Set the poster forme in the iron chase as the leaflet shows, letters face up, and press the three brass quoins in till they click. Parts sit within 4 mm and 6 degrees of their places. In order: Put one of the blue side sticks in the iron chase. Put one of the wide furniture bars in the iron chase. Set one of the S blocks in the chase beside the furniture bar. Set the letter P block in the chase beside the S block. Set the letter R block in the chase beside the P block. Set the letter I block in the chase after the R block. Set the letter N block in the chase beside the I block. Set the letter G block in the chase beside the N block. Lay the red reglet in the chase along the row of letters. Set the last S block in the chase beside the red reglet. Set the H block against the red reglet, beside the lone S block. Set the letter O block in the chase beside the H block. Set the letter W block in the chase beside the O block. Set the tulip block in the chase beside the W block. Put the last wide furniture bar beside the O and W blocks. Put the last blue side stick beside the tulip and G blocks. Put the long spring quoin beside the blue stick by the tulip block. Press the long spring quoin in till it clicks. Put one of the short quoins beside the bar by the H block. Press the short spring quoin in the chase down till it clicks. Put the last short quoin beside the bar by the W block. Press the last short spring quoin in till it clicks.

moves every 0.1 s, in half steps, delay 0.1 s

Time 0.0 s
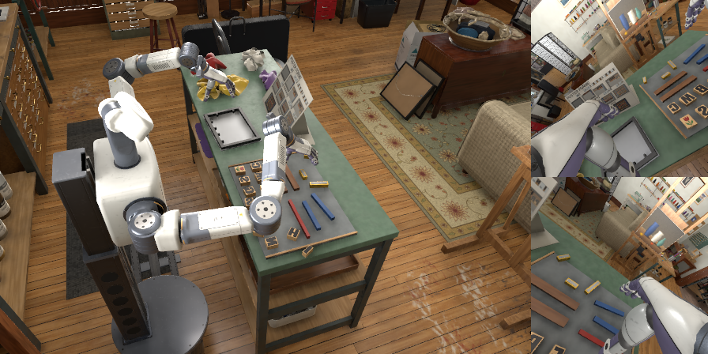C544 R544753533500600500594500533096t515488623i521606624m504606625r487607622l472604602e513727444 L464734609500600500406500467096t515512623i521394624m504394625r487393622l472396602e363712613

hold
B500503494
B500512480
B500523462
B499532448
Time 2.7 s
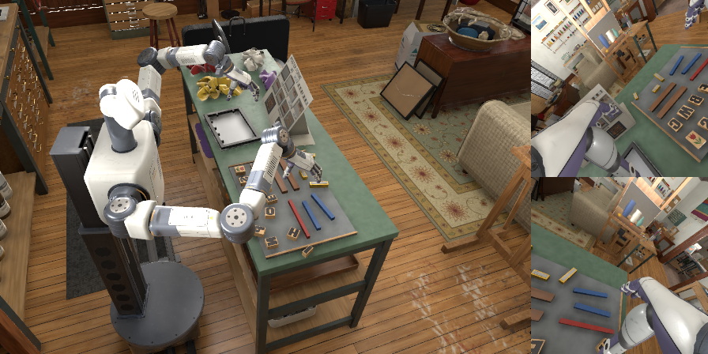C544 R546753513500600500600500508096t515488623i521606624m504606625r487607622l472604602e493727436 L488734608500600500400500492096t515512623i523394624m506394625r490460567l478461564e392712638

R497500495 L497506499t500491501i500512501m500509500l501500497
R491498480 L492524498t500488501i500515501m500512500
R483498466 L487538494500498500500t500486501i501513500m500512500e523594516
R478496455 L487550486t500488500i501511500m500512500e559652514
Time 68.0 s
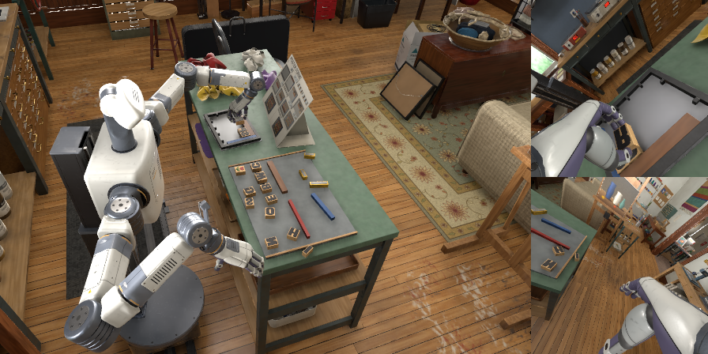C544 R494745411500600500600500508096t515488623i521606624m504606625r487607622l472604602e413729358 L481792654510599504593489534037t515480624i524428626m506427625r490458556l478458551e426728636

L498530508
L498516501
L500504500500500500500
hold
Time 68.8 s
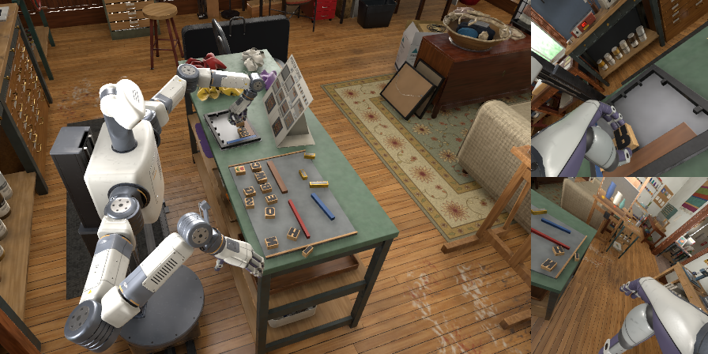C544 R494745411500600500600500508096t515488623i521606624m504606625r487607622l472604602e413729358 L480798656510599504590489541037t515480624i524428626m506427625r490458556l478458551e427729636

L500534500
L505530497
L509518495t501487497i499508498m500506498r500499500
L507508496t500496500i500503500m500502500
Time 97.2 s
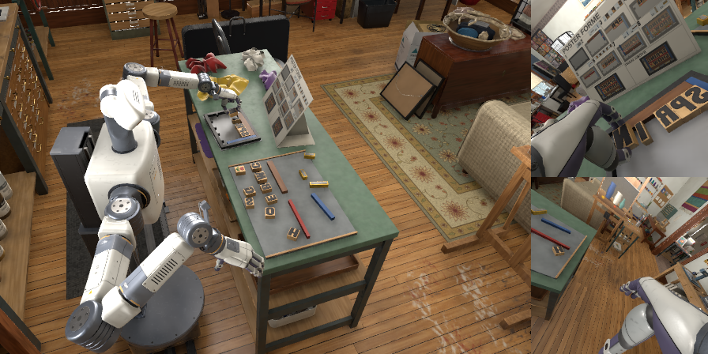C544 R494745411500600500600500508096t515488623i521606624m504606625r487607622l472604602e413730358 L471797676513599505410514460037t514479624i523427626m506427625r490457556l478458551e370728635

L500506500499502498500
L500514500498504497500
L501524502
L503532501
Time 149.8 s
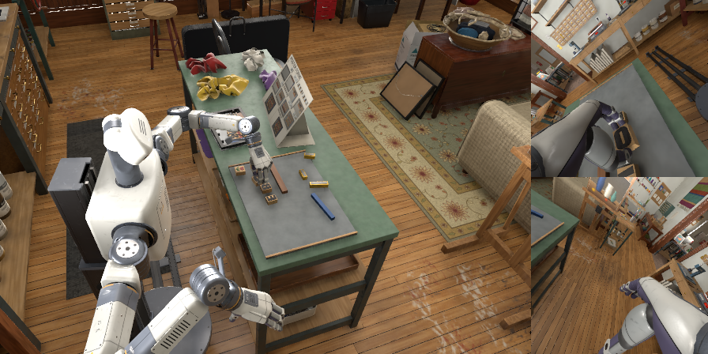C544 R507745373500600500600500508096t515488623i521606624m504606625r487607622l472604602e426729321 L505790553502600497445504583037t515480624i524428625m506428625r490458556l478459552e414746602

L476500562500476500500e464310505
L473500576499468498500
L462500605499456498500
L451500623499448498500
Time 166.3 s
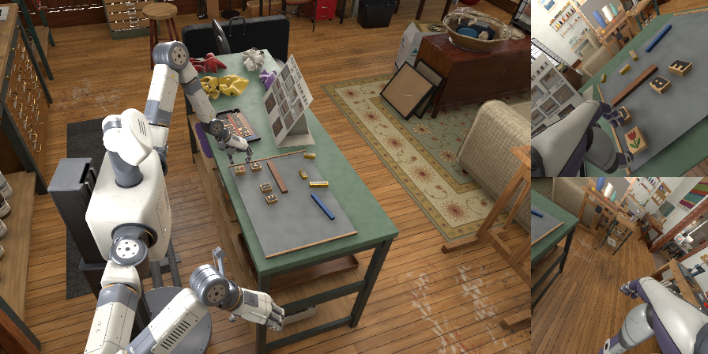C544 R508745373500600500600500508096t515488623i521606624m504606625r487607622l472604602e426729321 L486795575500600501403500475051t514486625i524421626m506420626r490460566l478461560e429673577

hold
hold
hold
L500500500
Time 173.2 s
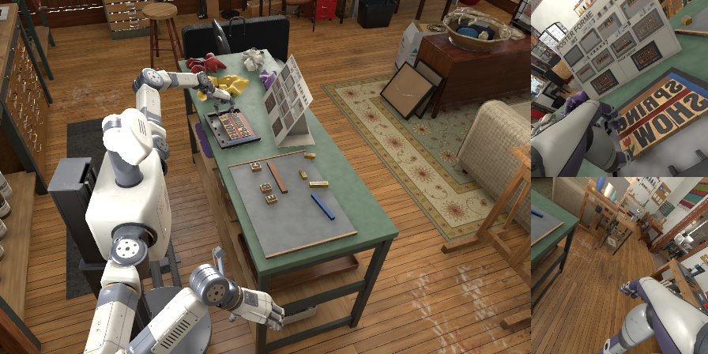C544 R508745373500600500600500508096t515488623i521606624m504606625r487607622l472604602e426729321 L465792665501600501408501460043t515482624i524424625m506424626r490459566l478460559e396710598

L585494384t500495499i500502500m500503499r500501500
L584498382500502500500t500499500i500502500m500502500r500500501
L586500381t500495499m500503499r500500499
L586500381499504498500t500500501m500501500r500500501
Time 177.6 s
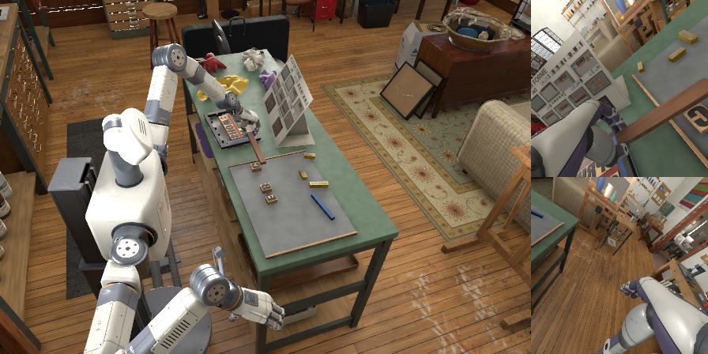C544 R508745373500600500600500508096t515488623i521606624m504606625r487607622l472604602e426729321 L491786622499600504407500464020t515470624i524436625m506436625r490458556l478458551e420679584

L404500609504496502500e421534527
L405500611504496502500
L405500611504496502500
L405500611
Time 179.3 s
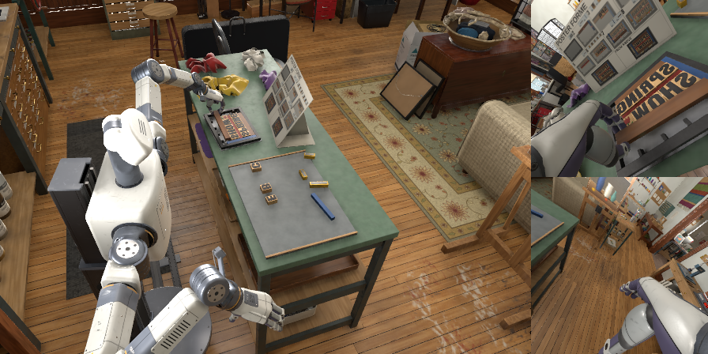C544 R508745373500600500600500508096t515488623i521606624m504606625r487607622l472604602e426729321 L451795669497600508409500459020t515470624i524436625m506436625r490458556l478458551e397704597

L501534502
L506530499
L509518499
L509508499
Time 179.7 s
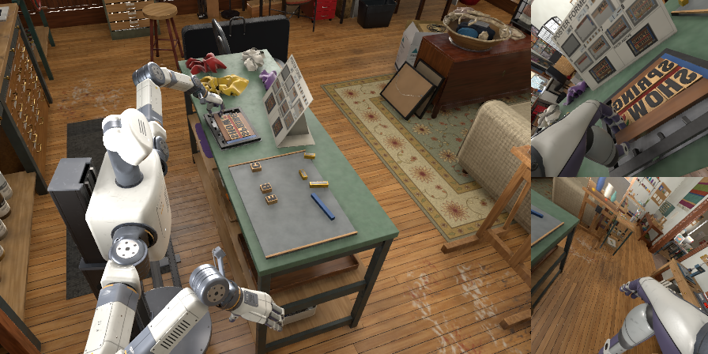C544 R508745373500600500600500508096t515488623i521606624m504606625r487607622l472604602e426729321 L451800669498600506409501458020t515470624i524436625m506436625r490458556l478458551e398708598

hold
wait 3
L499500498t503478492i498511496m500511496r500499500
L499502498t501492498i499504499m500504499
Lt500501500i500499500m500499500r500501500
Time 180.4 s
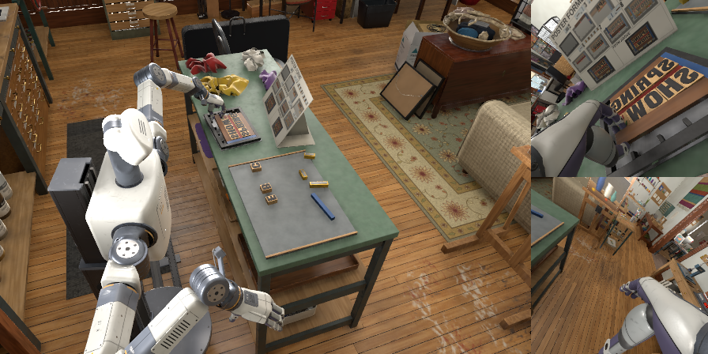C544 R508745373500600500600500508096t515488623i521606624m504606625r487607622l472604602e426729321 L452801669498600506409501458020t515471624i524436625m507436625r490458556l478458551e398708598

L502500499t500503500i500497500m500497500r500501500
Lt500503500i500496500m500496500
hold
Lt500502500r500501502l500501502
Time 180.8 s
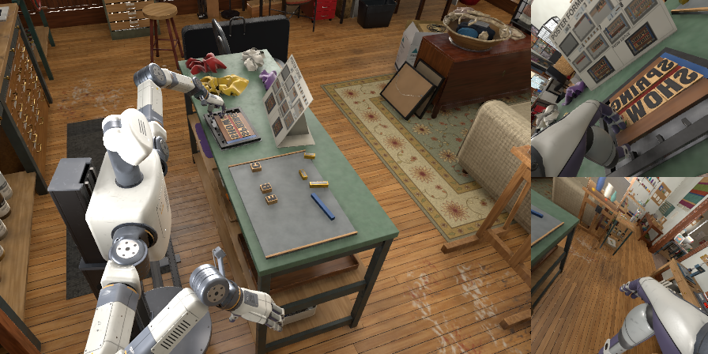C544 R508745373500600500600500508096t515488623i521606624m504606625r487607622l472604602e426729321 L452801669498600506409501458027t515474624i524432625m507432625r490458556l478458551e398708598

Lr500501504l500501503
Ll501502506
Lr500500506l500501504
Ll500500503
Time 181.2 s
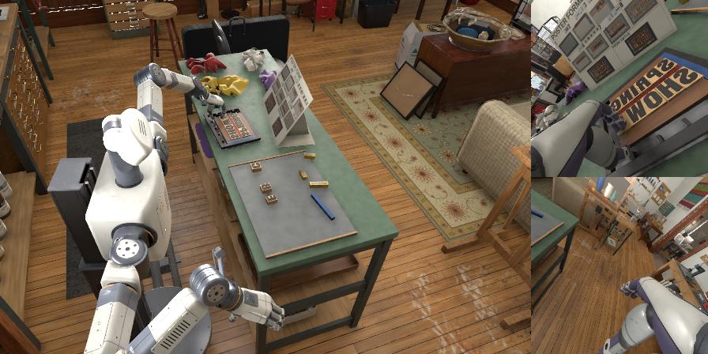C544 R508745373500600500600500508096t515488623i521606624m504606625r487607622l472604602e426729321 L452801669498600506409501458029t515476624i524432625m506431625r490459560l478460556e398708598

L500486500r500500504l500500502
L500460500
L508446477t500499500r500500502l501501502
L525452435499500498500
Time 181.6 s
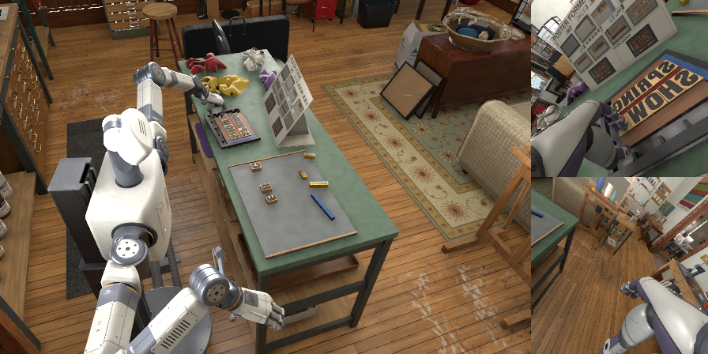C544 R508745373500600500600500508096t515488623i521606624m504606625r487607622l472604602e426729321 L452796669498600506409501458029t515476624i524432625m506431625r490460565l478460558e398703596

L540470398497498499500t501497500i500501500m500501500
L550486379t501493499i500503499m500504499r500500498l500500499
L543496399t500500501i500501500m500501500r499500500l500500501
L523500445t500502500i500499500l500500501e513470486
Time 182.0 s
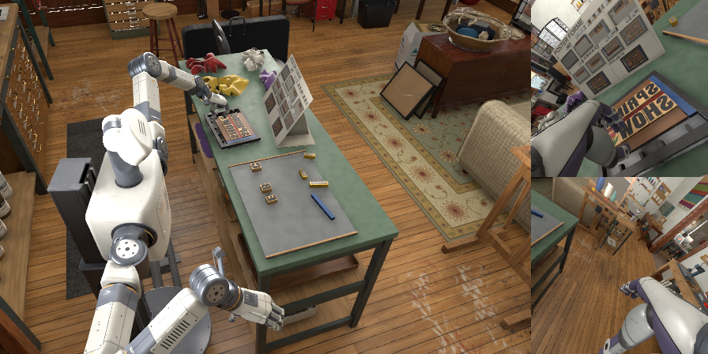C544 R507745373500600500600500508096t515488623i521606624m504606625r487607622l472604602e426729321 L460791648498600506410501457023t515471624i524433625m506433625r490460565l479461559e398689590

Lr500500501l500500501e518484494
L498502501e524488498
Le526488497
Le528488496
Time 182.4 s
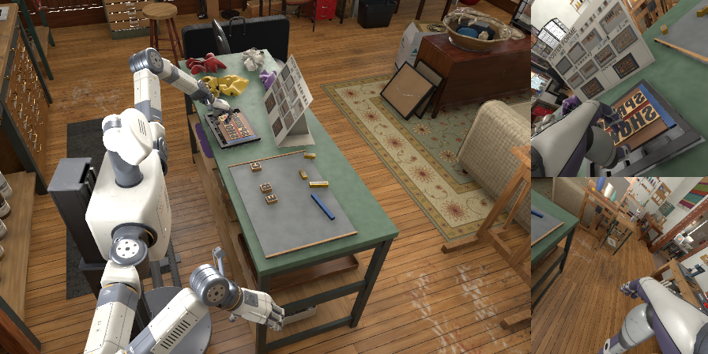C544 R507745373500600500600500508096t515488623i521606624m504606625r487607622l472604602e426729321 L461791644498600505410501457027t515474624i524432625m506433625r490460566l478461560e402686589

Le529488495
Le532488495
Le536488495
Le540488493
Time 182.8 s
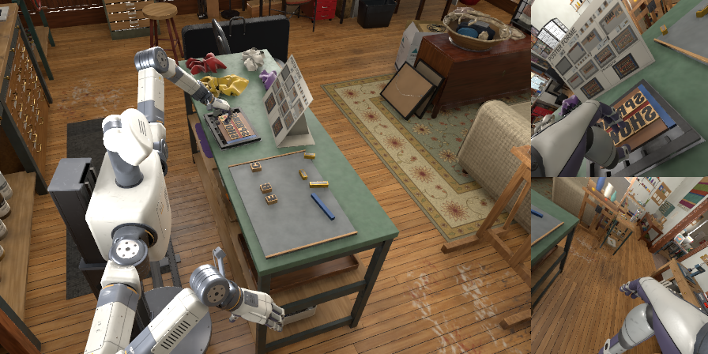C544 R508745373500600500600500508096t515488623i521606624m504606625r487607622l472604602e426729321 L462791644498600505410501457027t515474624i524432625m506433625r490460566l478461560e409684588

Le546488492
L504500491i500499500e545486490
L525500451t500495500i500501500m500502500r500500499l501500499e514478485
L544500405499498498500t500501500i500499500m499500500r500501500
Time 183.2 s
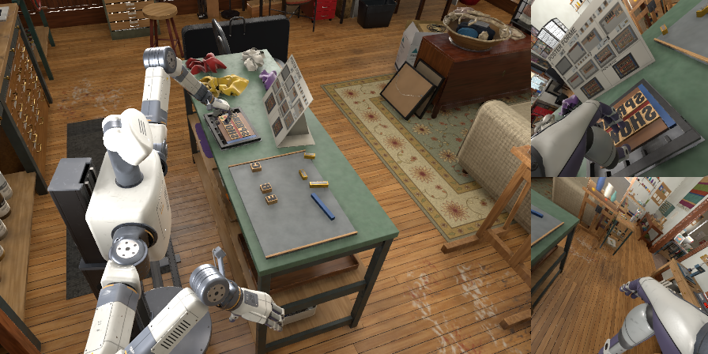C544 R508745373500600500600500508096t515488623i521606624m504606625r487607622l472604602e426729321 L462791643498600505410501457027t515474624i524431625m506433625r490460566l478461560e416680586

L557500379t500497500i500502500m500502500r500500499l500500499
L560500373497498499500t500502500i500501500m500499500r500500501l500500501
L567500376l500500501e413564530
L573500379
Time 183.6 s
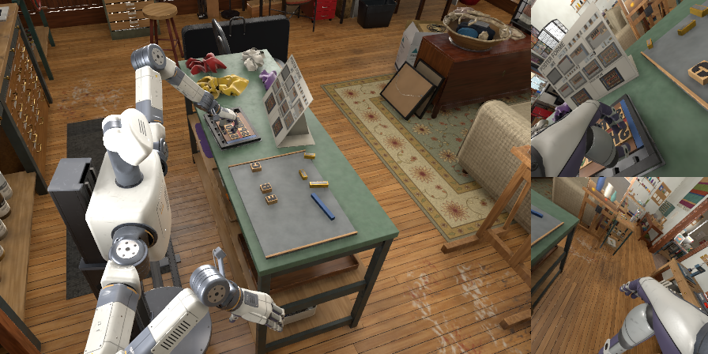C544 R507745373500600500600500508096t515488623i521606624m504606625r487607622l472604602e426729321 L474791619499600504410501456025t515473624i524433625m506433625r490460566l479461560e397686588

L579500385498498501500
L586500385
L587500391
L590502397499498498500
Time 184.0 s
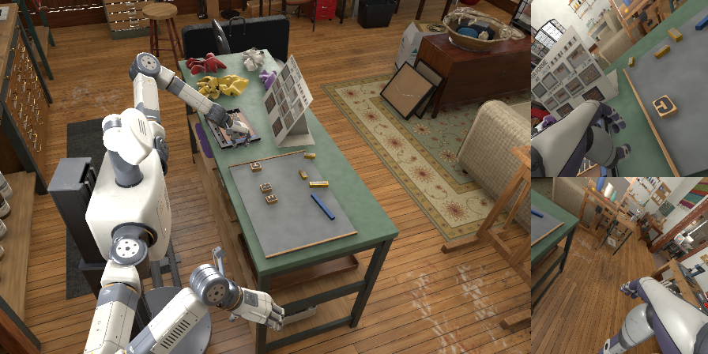C544 R508745373500600500600500508096t515488623i521606624m504606625r487607622l472604602e426729321 L490791596498600503411500455026t515474624i524433625m506433625r490460567l479461560e400702596

L585502411
L574502429
L569502436497498499500e567696507
L576502435e587702482
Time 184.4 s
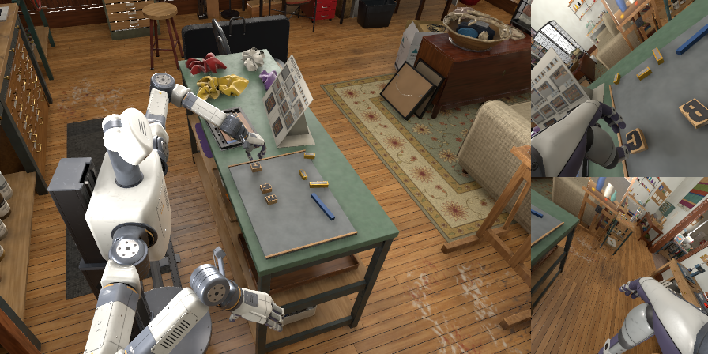C544 R508745373500600500600500508096t515488623i521606624m504606625r487607622l472604602e426729321 L506791578499600503411501454026t515474624i524433625m506433625r490460567l479461560e412736603

L585500432500498500500e611672461
L596500426500498500500
L607500422
L614500422
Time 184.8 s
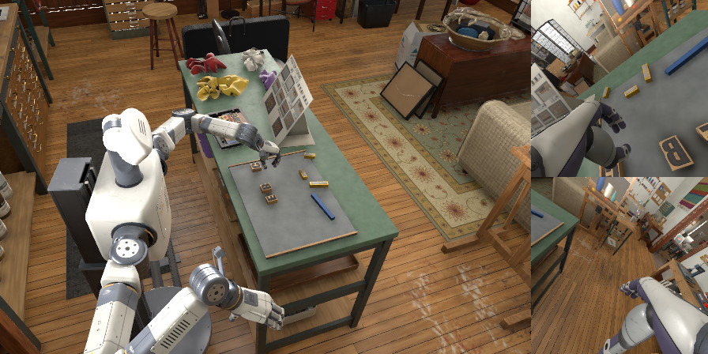C544 R508745373500600500600500508096t515488623i521606624m504606625r487607622l472604602e426729321 L524791565500600501412500453026t515474624i524433625m506433625r490460567l479461560e436765592

L619500422500498500500
L619502426499498498500
L619502431
L612506437
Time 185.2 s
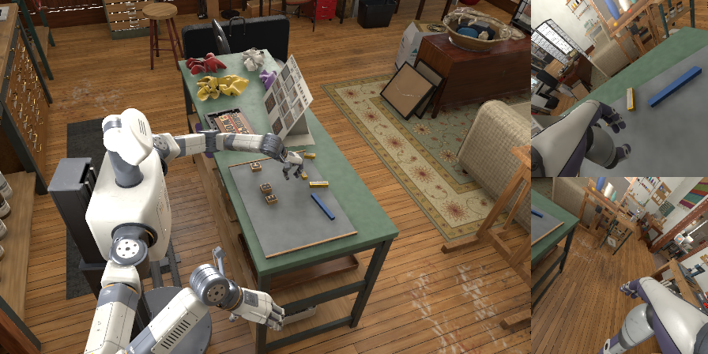C544 R508745373500600500600500508096t515488623i521606624m504606625r487607622l472604602e426729321 L548791549499600501412500452026t515474624i524433625m506433625r490460567l479461560e462771575

L596512446499498498500
L565522465
L533532485
L509530499e497506499
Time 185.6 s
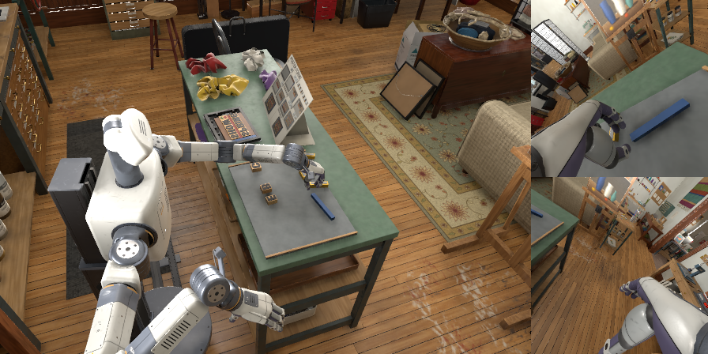C544 R508745373500600500600500508096t515488623i521606624m504606625r487607622l472604602e426729321 L565794539499600500412499452026t515474624i524433625m506433625r490460567l479461560e473771563

hold
hold
hold
L500504500
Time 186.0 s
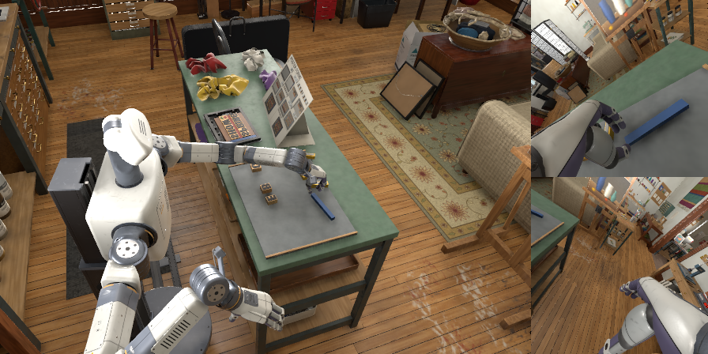C544 R507745373500600500600500508096t515488623i521606624m504606625r487607622l472604602e426729321 L565797539500600500413500452026t515474624i524433625m506433625r490460567l479461560e472771564

L504518502
L506534503t500496500i500504500m500505500
L505540501
L503536501t500496500i500504500m500505500
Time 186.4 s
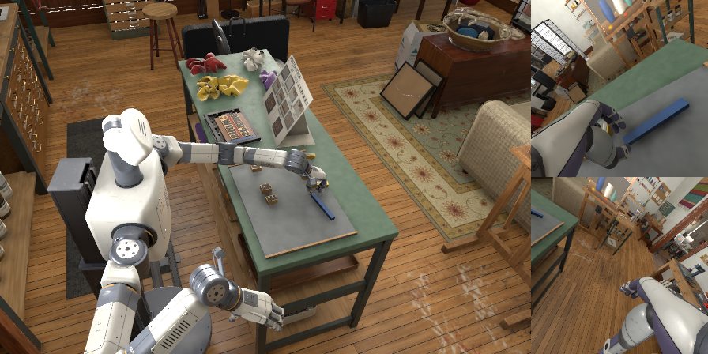C544 R507745373500600500600500508096t515488623i521606624m504606625r487607622l472604602e426729321 L566801540500600500413500452022t515472624i524435625m506435625r490460567l479461560e472773563

L500522500t500497500i500504500m500505500
Lt500497500i500504500m500505500
Lt500497500i500504500m500502500
Lt500501500i500505500m500499500
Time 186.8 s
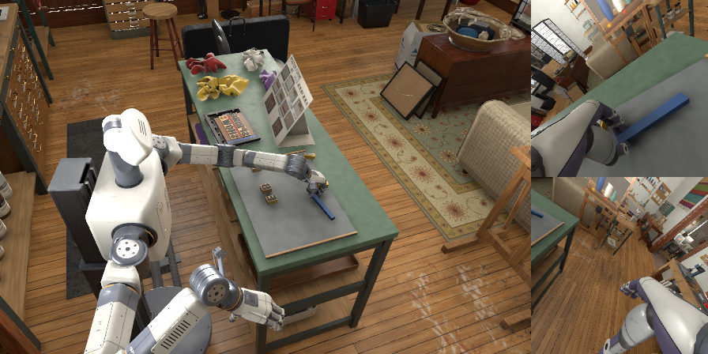C544 R507745373500600500600500508096t515488623i521606624m504606625r487607622l472604602e426729321 L566805540500600500413500451015t515469624i524439625m506440626r490460567l479461560e471774563

Lt500494498i500502499m500504498r500500499l500500499
Lt501482494i498507497m499510496r500500497l500500497
Lt503471489i498511495m499514494l501500497
Lt504471488i498513495m499514493r500500497
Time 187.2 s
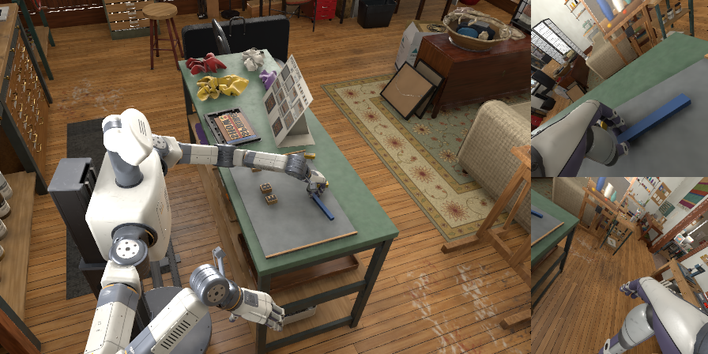C544 R508745373500600500600500508096t515488623i521606624m504606625r487607622l472604602e426729321 L566805540500600500413500451012t515468624i523441625m506441625r490460565l478461558e471774563

Lt503471488r500500497l501499497
Li497514495m499515493r500500497
Lr500500497l500500498
L500486500r500500497l500500498
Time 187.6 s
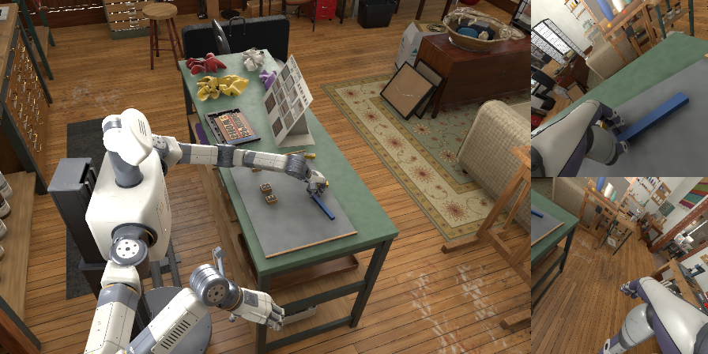C544 R508745373500600500600500508096t515488623i521606624m504606625r487607622l472604602e426729321 L566805540500600500413500451011t515467624i523441625m505441625r490460561l479460555e471774563

L500462500
L492434509500496500500m501514493r500499497l500499498
L477414527500490500500
L453420555500482500500
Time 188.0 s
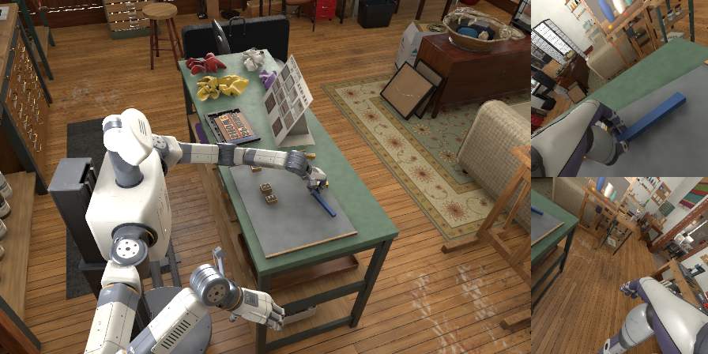C544 R508745373500600500600500508096t515488623i521606624m504606625r487607622l472604602e426729321 L565796541500600500413500450011t515467624i523441625m506441625r490459558l479460552e472771565

L432446581500476500500r499499499l500499499e458482559
L414476599501470502500e436490569
L410492603501468502500
L408500604501468502500r500498499
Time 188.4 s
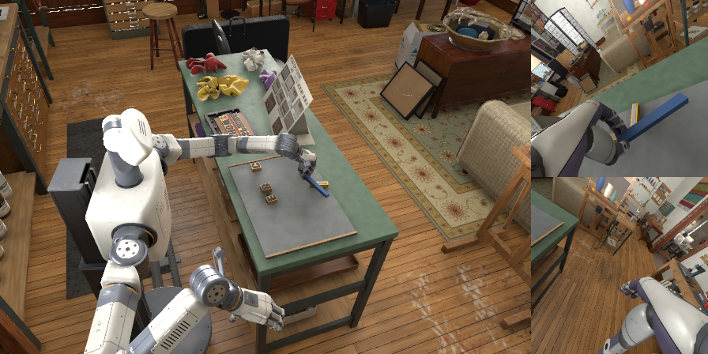C544 R508745373500600500600500508096t515488623i521606624m504606625r487607622l472604602e426729321 L551786557500600501424501436011t515467624i523441625m507442625r490458557l478459551e461768578

L408502604502466503500
L408500604502466503500
L411500602499468503500
L409502606499468503500e408466553
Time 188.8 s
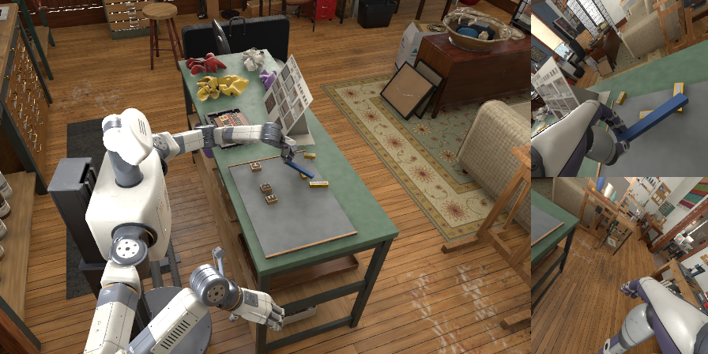C544 R508745373500600500600500508096t515488623i521606624m504606625r487607622l472604602e426729321 L533786578499600501440500420011t516467624i523441625m507442625r490457556l478458551e444766589

L410502603501468502500e408456549
L408500604501466502500e408448544
L410500603501466502500e409438539
L410500603501468502500
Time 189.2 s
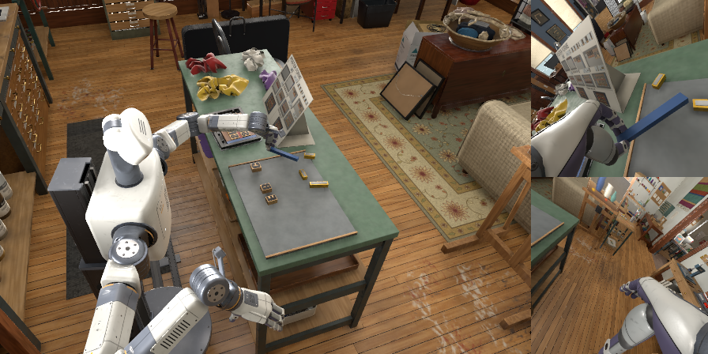C544 R507745373500600500600500508096t515488623i521606624m504606625r487607622l472604602e426729321 L514786599498600501460500408011t516467624i523441625m507442625r490457556l478458551e425756598

L410500603499468503500
L414498599499470503500
L422496592501470502500e447322505
L424496588501472502500e464352491
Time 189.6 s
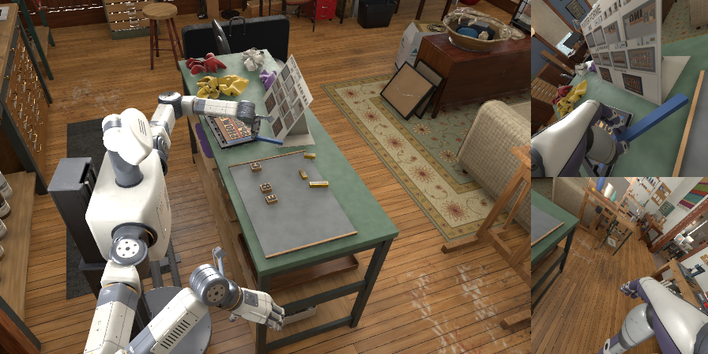C544 R507745373500600500600500508096t515488623i521606624m504606625r487607622l472604602e426729321 L497787620496600500481500402011t516467624i523441625m507442625r490457556l478458551e410727603

L416498595501470502500e469392483
L411498602499468503500
L408500604499468503500
L408500604501468502500
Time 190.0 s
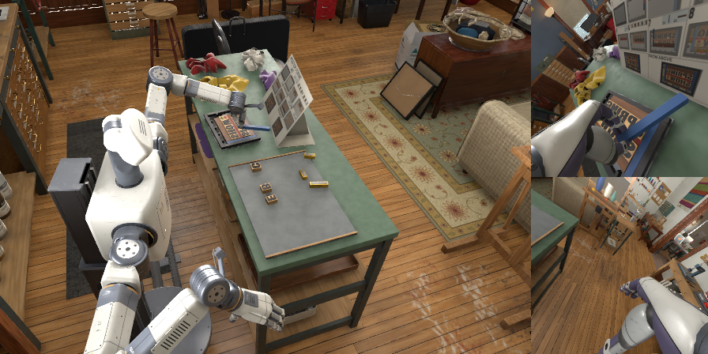C544 R508745373500600500600500508096t515488623i521606624m504606625r487607622l472604602e426729321 L480786639495600499502499400011t516467624i523441625m507442625r490457556l478458551e404710599

L408500604501468502500
L411500602501468502500
L411504602501468502500
L416514595501468502500
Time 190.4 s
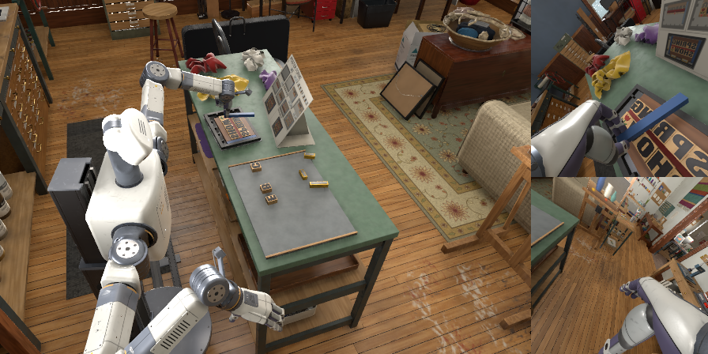C544 R508745373500600500600500508096t515488623i521606624m504606625r487607622l472604602e426729321 L462786660495600498525499403011t516467624i523441625m507442625r490457556l478458551e402707599

L431530580501474502500
L450544557501482502500
L474546531
L490540510501496502500
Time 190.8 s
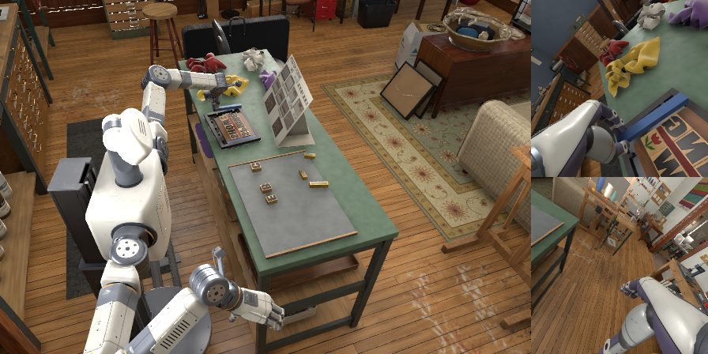C544 R507745373500600500600500508096t515488623i521606624m504606625r487607622l472604602e426729321 L449793675494600497540499408011t516467624i523441625m507442625r490457556l478458551e404714601

L500522500
L502506499500500500500
L500500500
L500500500
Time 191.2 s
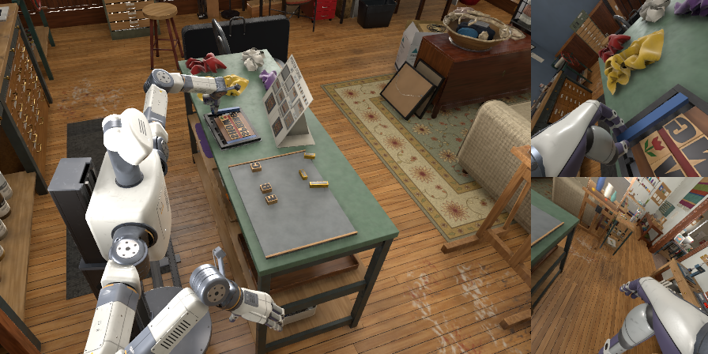C544 R508745373500600500600500508096t515488623i521606624m504606625r487607622l472604602e426729321 L448797675494600497541500409011t516467624i523441625m507442625r490457556l478458551e405716601

hold
L501502502500502500500
L501506502501504502500
L501516502501504502500
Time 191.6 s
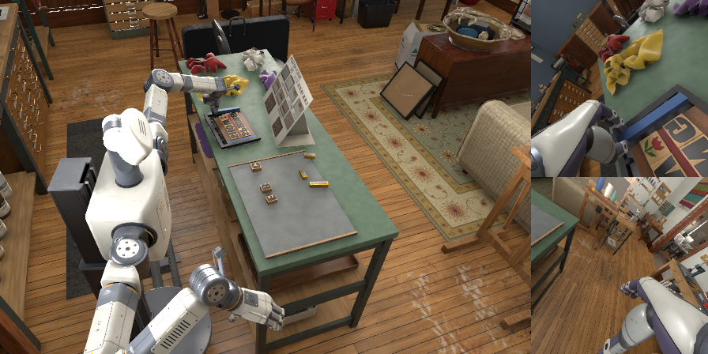C544 R508745373500600500600500508096t515488623i521606624m504606625r487607622l472604602e426729321 L448797676494600497540500408011t516467624i523441625m507442625r490457556l478458551e405716601

L501530502
L503532498
L509524495
L508512493
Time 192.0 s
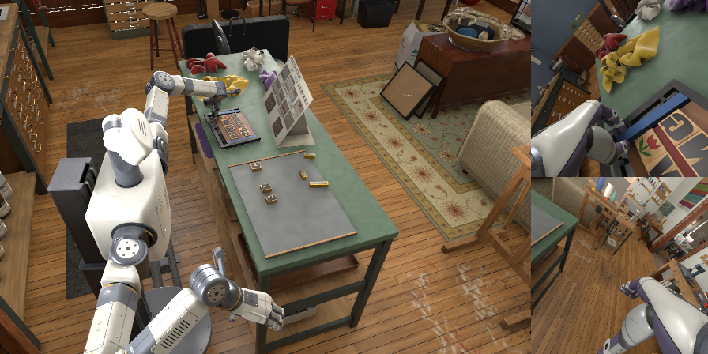C544 R508745373500600500600500508096t515488623i521606624m504606625r487607622l472604602e426729321 L449803675493600497539500408011t515467624i523441625m507442625r490457556l478458551e406720602

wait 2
L503500501
hold
Lt502480492i499509496m498510495
L503502501t500494498i500503499m499503499
Lt500501500i500499500m500499500
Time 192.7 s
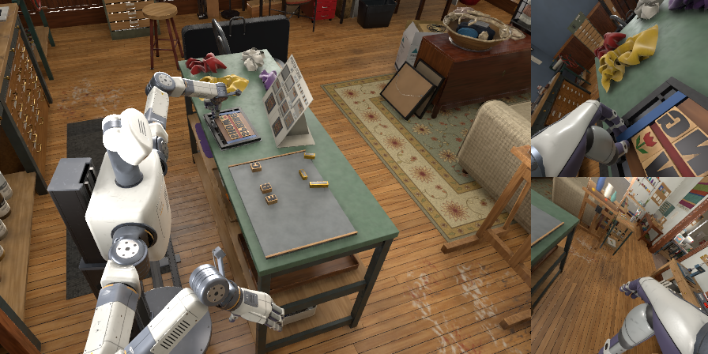C544 R507745373500600500600500508096t515488623i521606624m504606625r487607622l472604602e426729321 L449803675493600497539500408012t515468624i523441625m507441625r490457556l478458551e406720602

L503502501t500503500i500497500m501497500
Lt500504500i500496500m501496500
hold
hold
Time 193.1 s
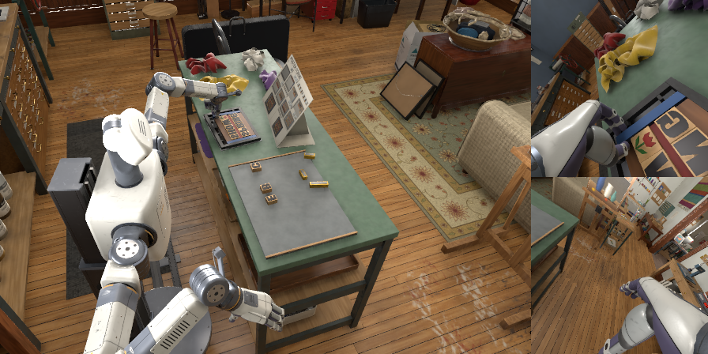C544 R507745373500600500600500508096t515488623i521606624m504606625r487607622l472604602e426729321 L450803675493600497539500408018t515470624i523437625m507437625r490457556l478458551e406720602

Lt501503500
Li499499500
hold
Lt501502501
Li500498501
L500486500
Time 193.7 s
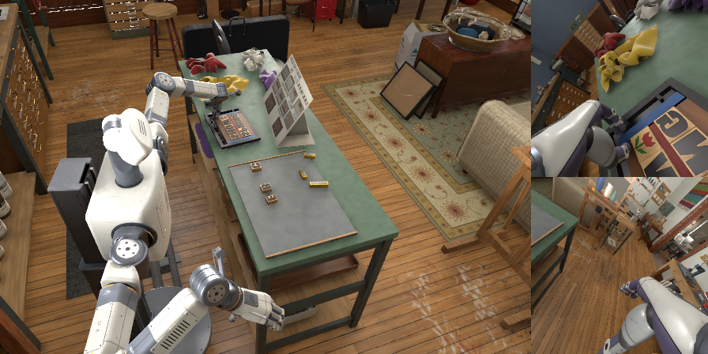C544 R507745373500600500600500508096t515488623i521606624m504606625r487607622l472604602e426729321 L450803675493600497539500408021t516473624i522437625m508436626r490457556l478458551e406720602

L500462500t500502501i501497501m500498500
L517442485500502500500t499500500i501498500r500501502l500501504
L545438458500504500500t499499500m499498500r500502506l500501503
L571456431502506499500m499498500r500501504l501502506
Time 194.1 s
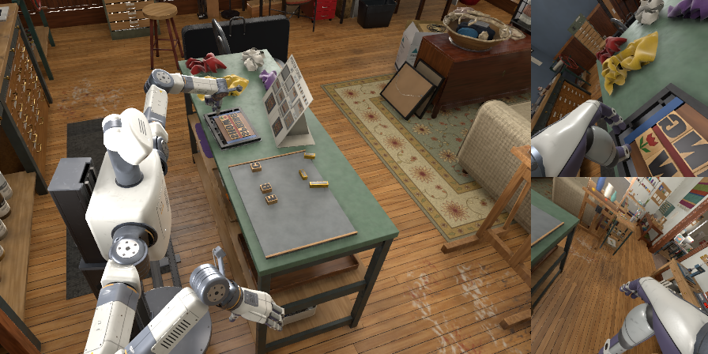C544 R507745373500600500600500508096t515488623i521606624m504606625r487607622l472604602e426729321 L453794671493600497538500407025t515474624i523434626m507435626r490458559l478459554e405715601

L590478415502506499500r500501506l501501504
L596496407499506498500t500501500i501498500m500498500r500501505l500500503
L598502406499508498500t500501500i501499500m500499500r500502503l500500502
L600502405499508498500t500502500i500498500m500498500r500500502
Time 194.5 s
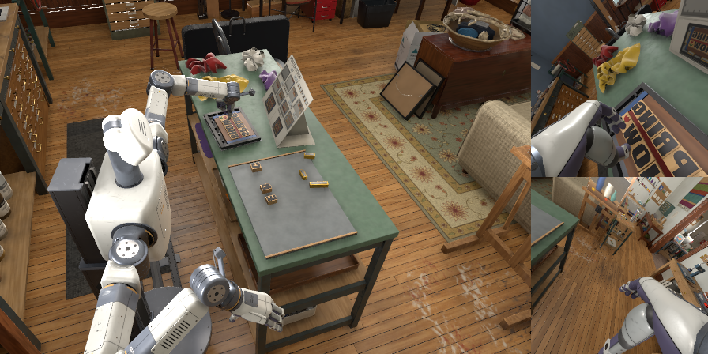C544 R508745373500600500600500508096t515488623i521606624m504606625r487607622l472604602e426729321 L472791653494600499533501406027t515474624i524432626m507432626r490460565l478460558e407721602

L598502406499508498500r500500501
L597504409499506498500
L599504408499506498500
L601502404499508498500
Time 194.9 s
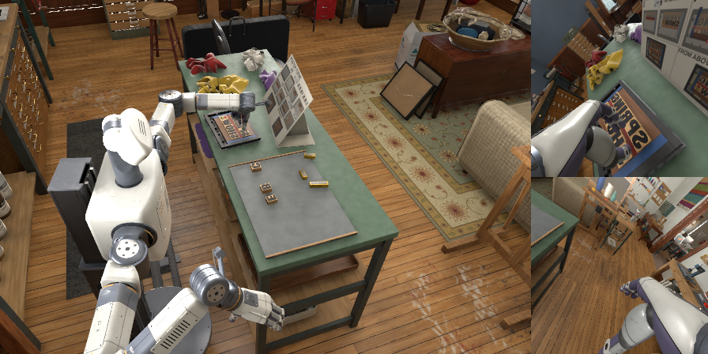C544 R507745373500600500600500508096t515488623i521606624m504606625r487607622l472604602e426729321 L491791635496600499529500404029t515475624i523431626m507431626r490460566l478461559e418747601

L601500404502508499500
L602500401502508499500
L602502401499508498500e601534462
L600502405499508498500e593498469
